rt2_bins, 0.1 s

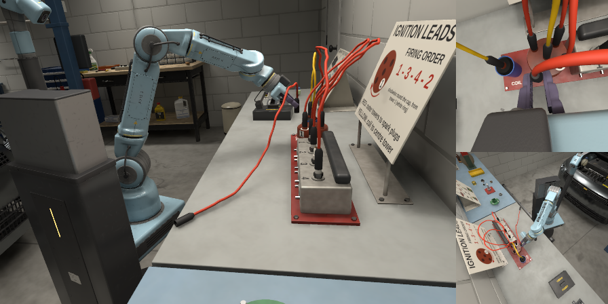R 396 -468 167, 21 -70 -69, -96 -29 0, 16. Base. Camera -602 -761 409, 81 46 -37, 46 -88 -9

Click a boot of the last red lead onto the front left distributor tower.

0 130 123 125 128 129 128 254 128 128 128
